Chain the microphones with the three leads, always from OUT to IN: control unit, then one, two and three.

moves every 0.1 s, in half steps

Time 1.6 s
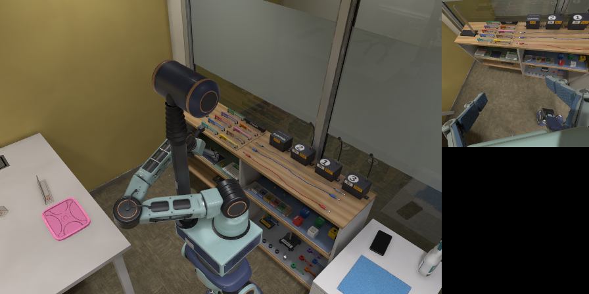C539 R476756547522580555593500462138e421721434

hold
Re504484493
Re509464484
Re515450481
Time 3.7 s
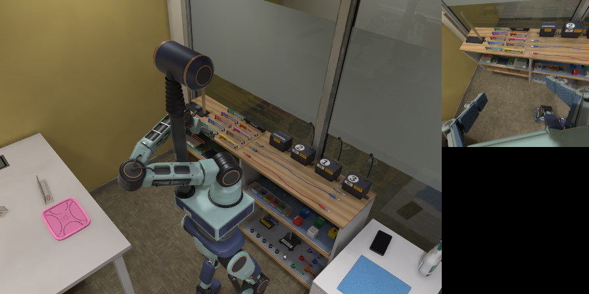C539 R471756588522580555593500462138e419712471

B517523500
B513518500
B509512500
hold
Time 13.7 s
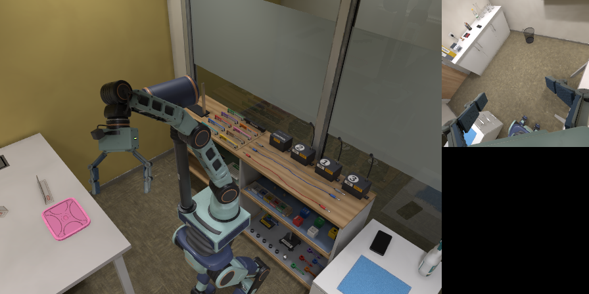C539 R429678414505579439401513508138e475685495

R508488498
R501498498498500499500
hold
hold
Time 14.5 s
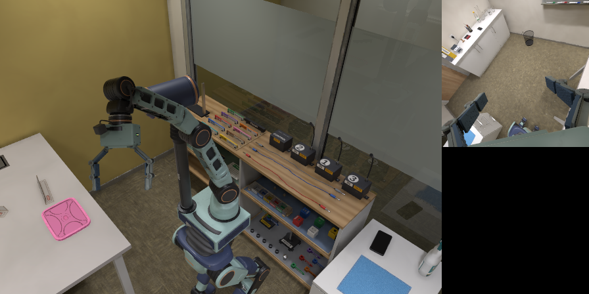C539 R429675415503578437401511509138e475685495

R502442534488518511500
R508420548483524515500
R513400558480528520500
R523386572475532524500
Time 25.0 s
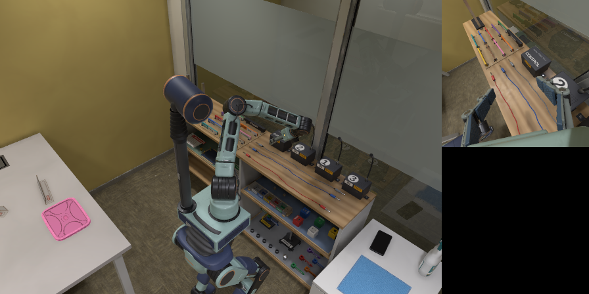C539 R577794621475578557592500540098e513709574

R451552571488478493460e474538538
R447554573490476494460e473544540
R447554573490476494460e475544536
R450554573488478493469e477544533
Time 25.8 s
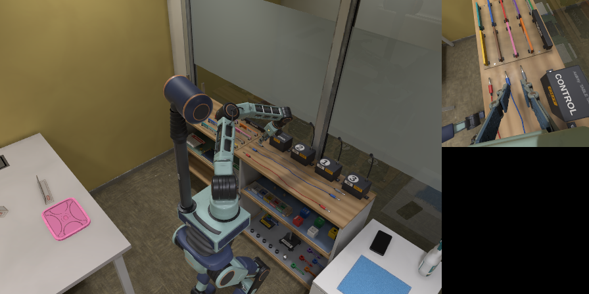C539 R559818651468588535575501567030e506728589

R508542547499494497500
R515530533
R512520522
R508508510
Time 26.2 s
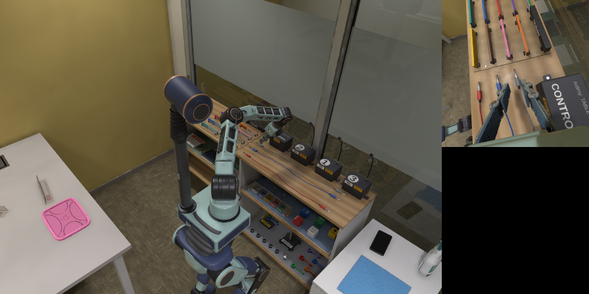C539 R562824658468588534573501568030e511736592

hold
hold
hold
hold
R500510504
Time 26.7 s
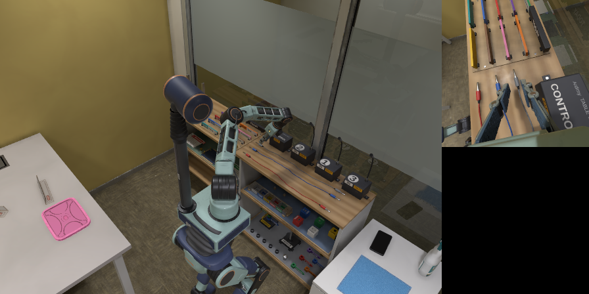C539 R562824658468588534573500568030e511736592

R496522510500498500500
R495534511
R495540511500498500500
R499536506
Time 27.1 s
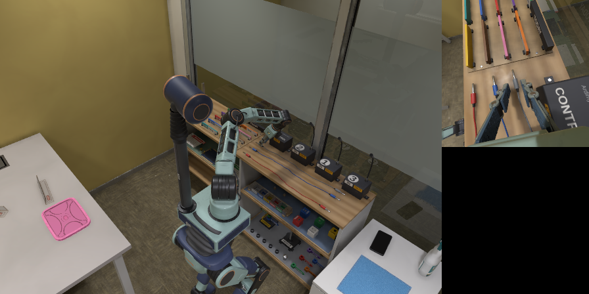C539 R561831660467588534573500569030e512740594

R499526502
R500512500
R500504500
hold
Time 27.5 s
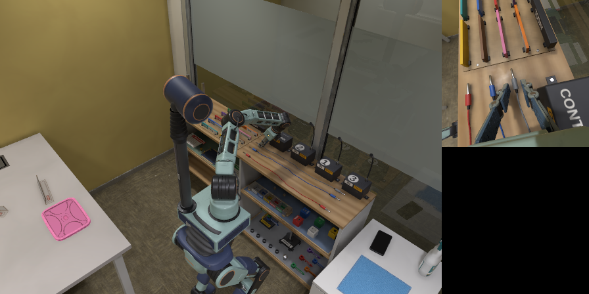C539 R561834660467588534572500569030e512742594

hold
R500498500501500498470
hold
R500500500500500500500
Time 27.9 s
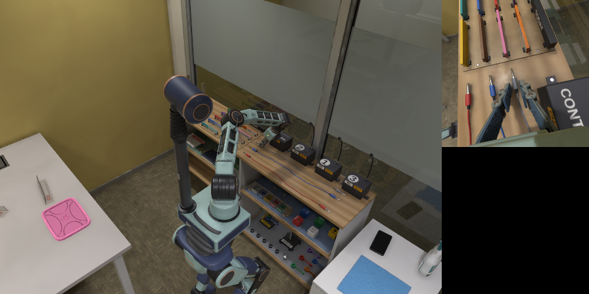C539 R561834660468588534572499569017e512741594

hold
hold
hold
R500498500
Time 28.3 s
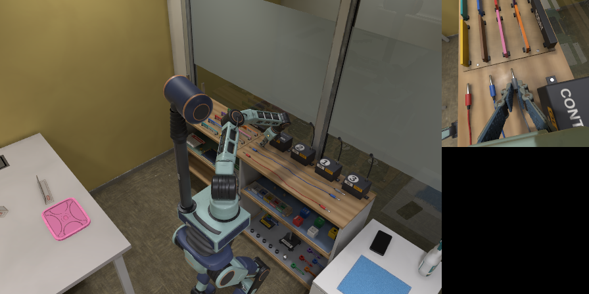C539 R561834660468588534572500569012e512741594

R500488500
R498476499500502500500
R496458491500510500500e476474492
R494446480500520500500e461458487
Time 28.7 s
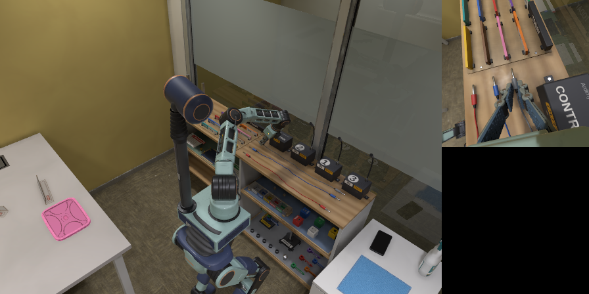C539 R560827659470588536576499565012e510738593

R491446473500528500500e452450482
R492456471499534502500e449452480
R493472474499534502500
R497482479499536502500
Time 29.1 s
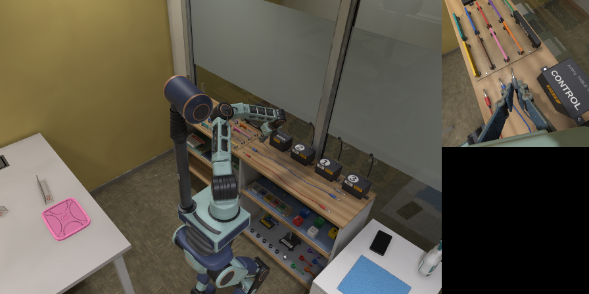C539 R559819653480588543590500544012e499728589

R497490482499536502500
R498492485499536502500
R497496486500536500500
R500498486500536500500e452494489
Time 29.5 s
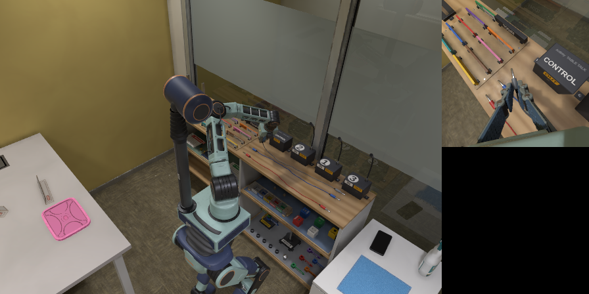C539 R558817650492588547598500518012e490723586

R498500487500534500500
R498500487497536501500
R498500487497536501500
R500502486500536500500
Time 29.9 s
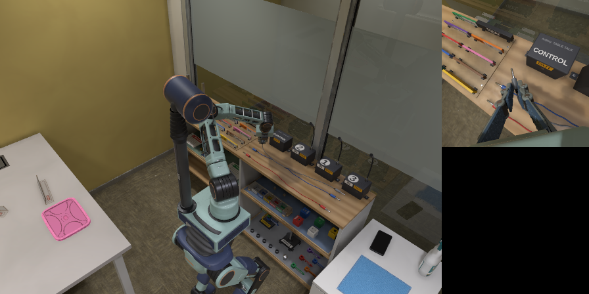C539 R558817647505588547600500491012e481722583

R500502486500536500500
R498500487500536500500
R498502487500536500500e458514492
R501504487500536500500e458518495
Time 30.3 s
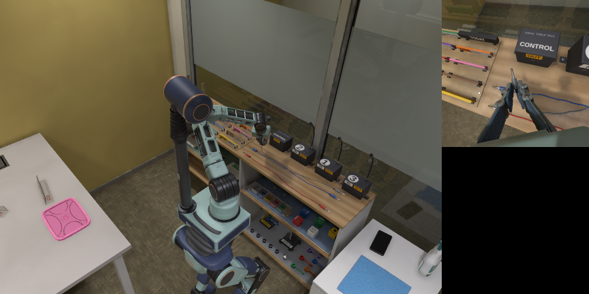C539 R558817644517588544593500464012e472723581

R502508489499536502500e464520497
R505510489499536502500e469522500
R509516489500534500500
R514522492500534500500
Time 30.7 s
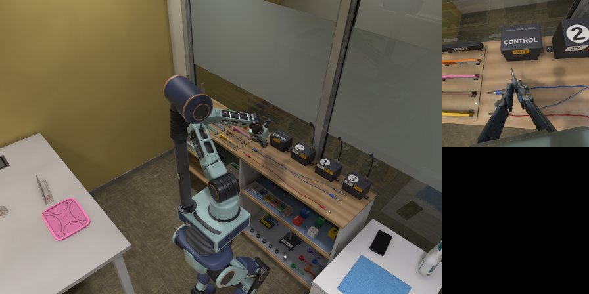C539 R560820641528588538580500441012e465728581

R518528497500534500500
R522530502500530500500
R522524509500518500500
R520514513500508500500
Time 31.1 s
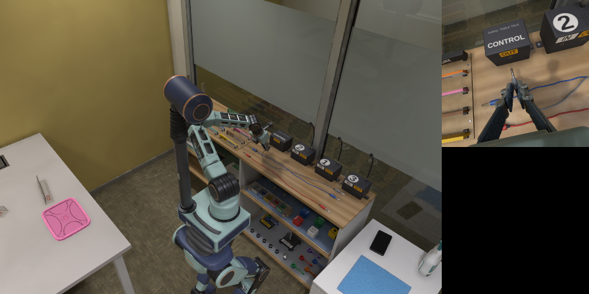C539 R564825642535588532569499427012e464735584

R512504507
R503500502
hold
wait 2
R507498507
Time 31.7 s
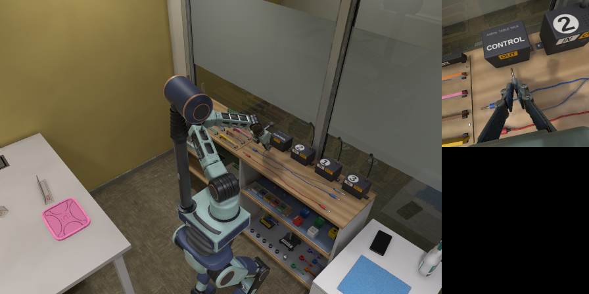C539 R565826643535588532568500427012e466736585

R516496512
R519496514
R519494514
R518496513e513512510
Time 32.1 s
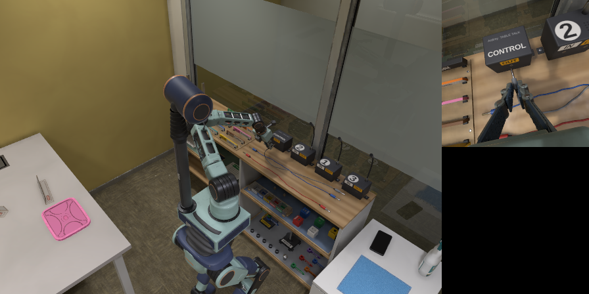C539 R569825646535588532568500427012e469737587

R518498513501500498500
R517500515
R517498515
R517496515502500497500
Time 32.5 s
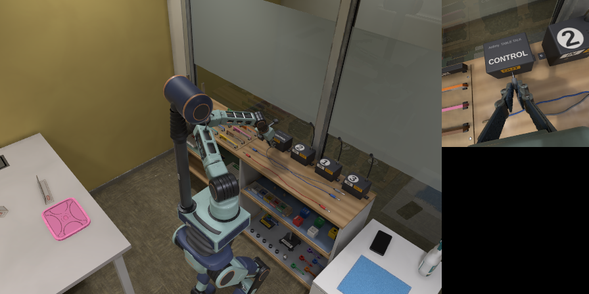C539 R572825649535588532568499427012e472739589

R520496517
R522496518505500496500
R525496520
R527496521
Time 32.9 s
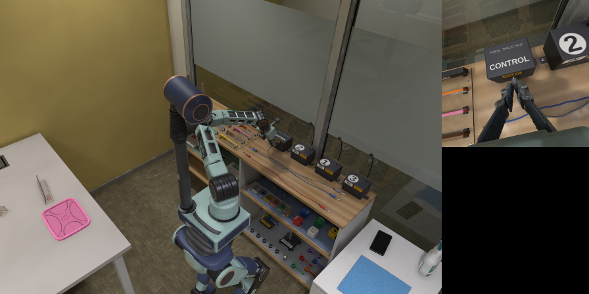C539 R575824651535588533568500427012e475740591

R526496519
R521494515
R521496515
hold
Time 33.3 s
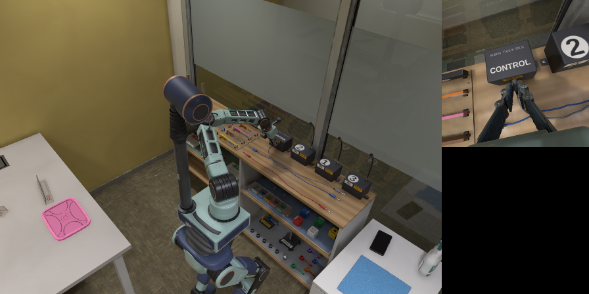C539 R576825652535588532568500427013e477741591

hold
R512498507
R507498504
R500500500
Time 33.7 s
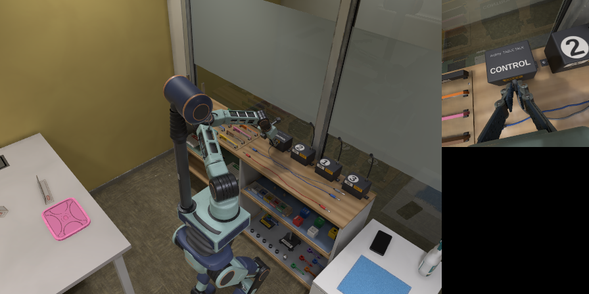C539 R576825652536587533568500427013e476740591

R497502498
R497502498
hold
hold
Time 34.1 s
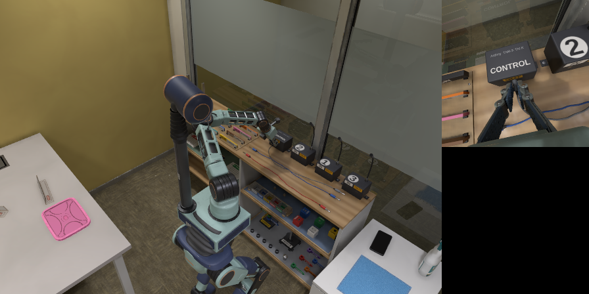C539 R576825652537586534568500427013e475740591

R497502498500500500518
hold
hold
hold
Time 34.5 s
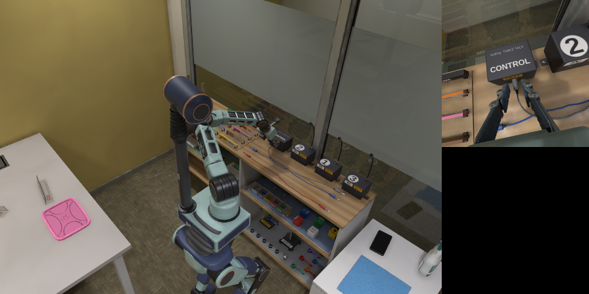C539 R576825652537586534568500427031e474740590

hold
hold
R498494496
R493482493
R490472478500506500500
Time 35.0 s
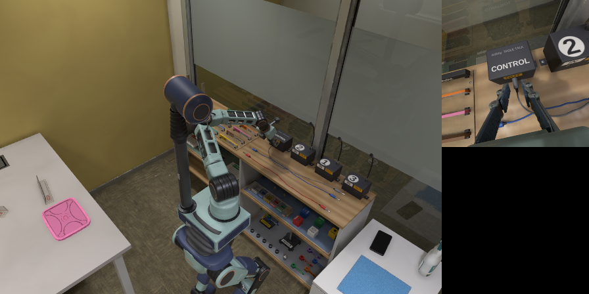C539 R575822651537586534568500427031e474739590

R491468454499518502500e467492484
R502474436499526502500
R520486423499534502500
R545496417499538502500
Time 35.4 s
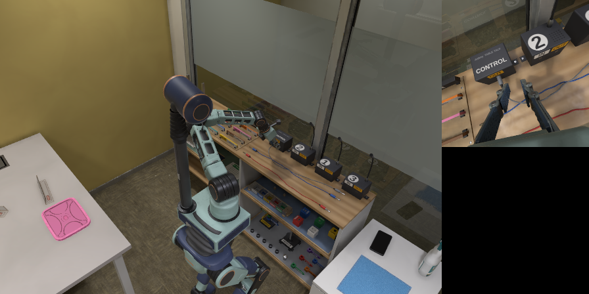C539 R577817636543587526551500414031e468737587

R560500415497538501500
R571500417497536501500e531518519
R572502418499536502500e543518522
R574502419499536502500e546516521
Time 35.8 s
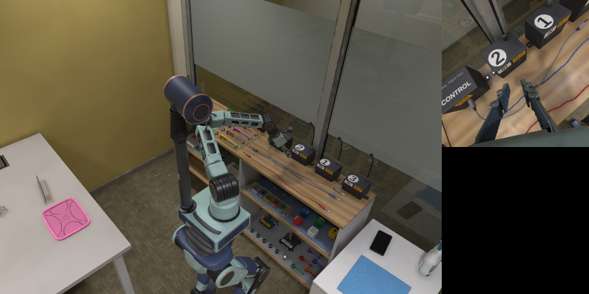C539 R592817619547587512525500403031e474740590

R574500419499536502500e553516521
R574500419499536502500e558516520
R574500419499536502500e564518519
R574500419500536500500e568518516
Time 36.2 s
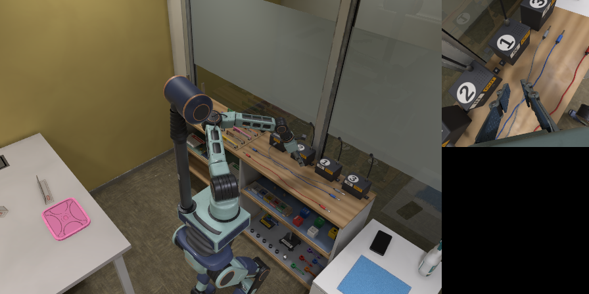C539 R608817601548588499498500400031e487743594

R574500419500536500500e571518514
R575500417500536500500e578518511
R574502419499534502500e580520507
R572504422499536502500e585526503
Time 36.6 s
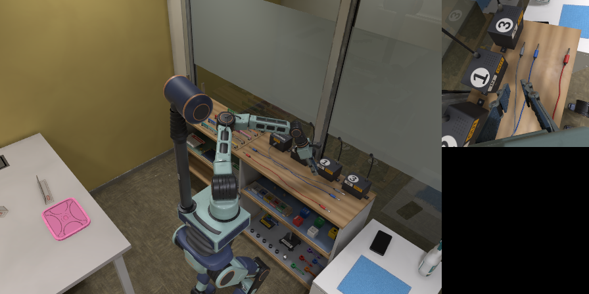C539 R624818583545588486472499404031e504747597

R573510428502538501500e590532499
R569518442502536501500
R563526455500534500500
R547526470500526500500
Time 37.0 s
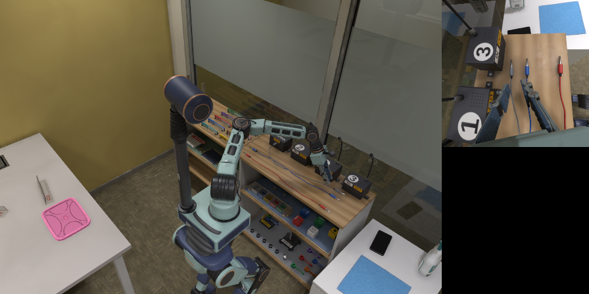C539 R639822571538589475447499415031e523754596

R529520483501518498500
R516510493501510498500
hold
hold
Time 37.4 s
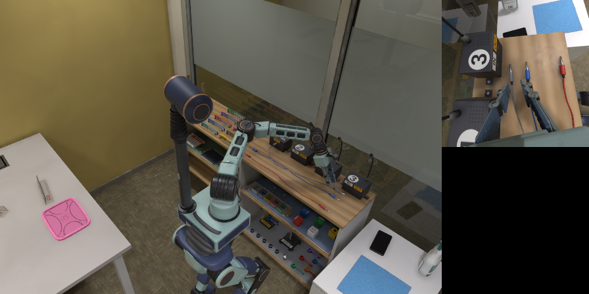C539 R642824570537589473441500419031e529757595

hold
hold
R500500500
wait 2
R508504498500500500491
R519510496500502500500
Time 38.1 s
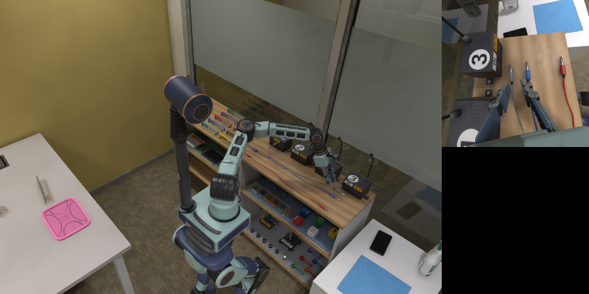C539 R642824570537589473442500419029e529757594

R530518493500504500500
R534524491500506500500
R524526491
R512526496
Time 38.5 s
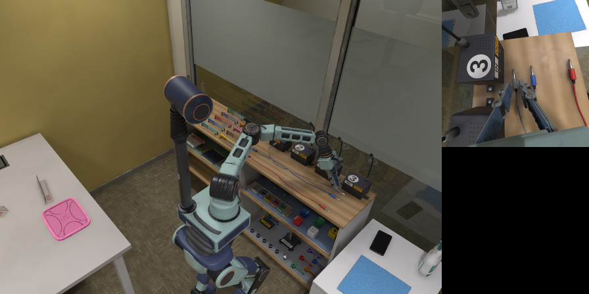C539 R648829568536589472439499421022e536761592

R503522499
R500518500
R500510500
hold
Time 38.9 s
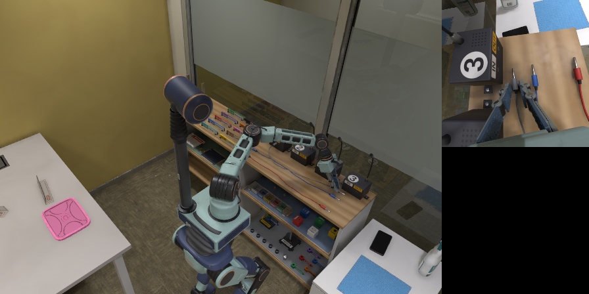C539 R649833568536589472439500421022e536763592

hold
hold
R499500502501500498478
hold
R500500500500500500500
